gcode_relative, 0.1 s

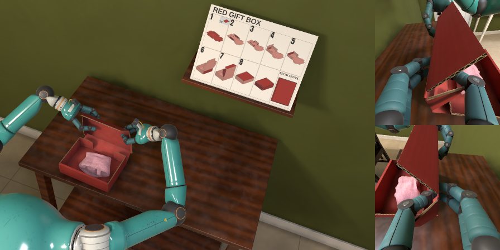R 601 -112 155, 11 82 -56, 99 -3 16, 0, tips 0 -6 144, 12 8 146, -12 7 146. L 602 22 150, 4 -91 -41, -99 2 -14, 19, tips 0 19 146, 12 -17 146, -12 -16 146. Base. Camera -385 -546 1455, 66 12 -74, 32 -94 13

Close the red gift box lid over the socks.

T2 G91 G1 X-0.3 Y1.1 Z3.7 A0.4 B0.1 C0.3 S17.9
